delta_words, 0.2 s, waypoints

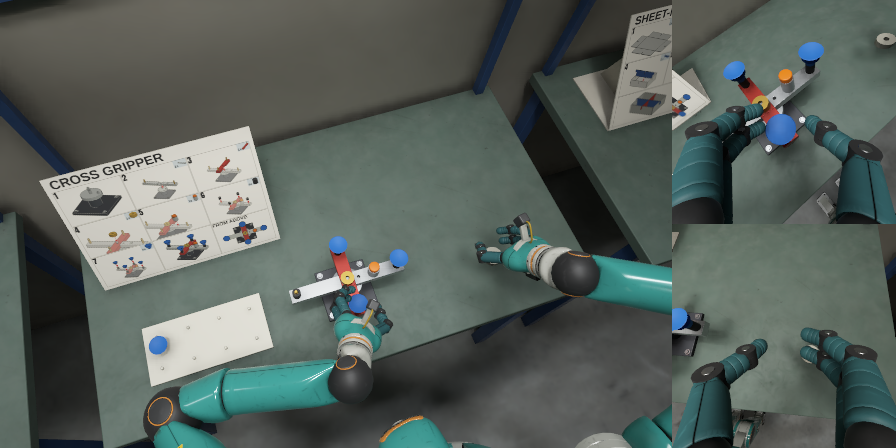R 332 937 387, -26 78 56, 91 0 42, 36, tips 0 -27 146, 12 26 146, -12 26 147. L 62 963 265, 14 68 72, 90 21 -38, 45, tips 0 32 145, 12 -30 146, -12 -29 148. Base. Camera 1108, 1 91 41, 100 -1 0

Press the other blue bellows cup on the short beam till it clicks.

R down 1 tipaway 0 open 1t500500500i500501500m500500500 L left 7 down 8 away 2 tipaway 0 open 1t500500500i500500500m500499499 B500500500
